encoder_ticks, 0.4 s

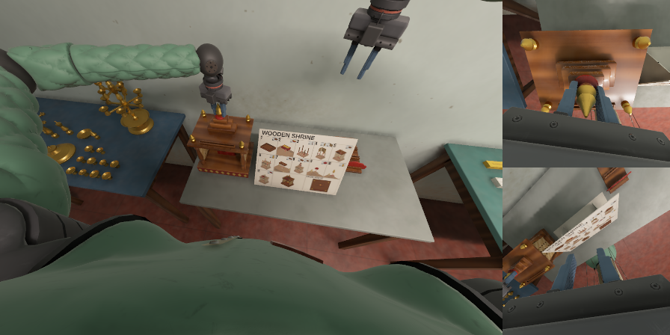R joints 111 52 -98 121 -75 91 91, 639 -195 1330, 0 0 -100, -38 -92 0, 36. L joints 86 55 -95 119 84 -84 -130, 668 232 1102, 0 0 -100, -24 -97 0, 30. Torso joints 849. Base. Head 9 59. Camera 130 11 1592, 51 8 -86, 16 -99 0
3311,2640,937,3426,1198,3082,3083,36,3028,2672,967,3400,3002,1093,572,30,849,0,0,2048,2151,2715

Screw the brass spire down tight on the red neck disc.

3311,2639,937,3426,1198,3083,3083,36,3026,2669,964,3397,3002,1091,496,0,848,0,0,2048,2151,2715
